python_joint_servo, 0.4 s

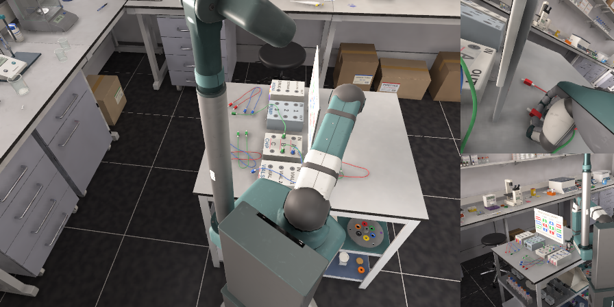R joints -15 68 110 -37 23, 544 153 -4, 2 24 -97, 100 -6 0, 2, tips 18 33 106, 18 58 108, 7 43 70. Torso joints 822. Base. Camera -366 -159 1173, 46 45 -76, 66 -75 -5
arm.servo_j([-0.254, 1.189, 1.919, -0.653, 0.393])
arm.gripper.move(0.002)
arm.move_thumb(0.018, 0.033, 0.106)
arm.move_index(0.018, 0.058, 0.108)
arm.move_middle(0.007, 0.043, 0.070)
torso.move(0.822)
base.move(0.000, 0.000, 0.000)

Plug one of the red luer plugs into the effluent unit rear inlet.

arm.servo_j([-0.228, 1.235, 1.970, -0.837, 0.665])
arm.gripper.move(0.001)
arm.move_index(0.018, 0.057, 0.107)
arm.move_middle(0.006, 0.043, 0.070)
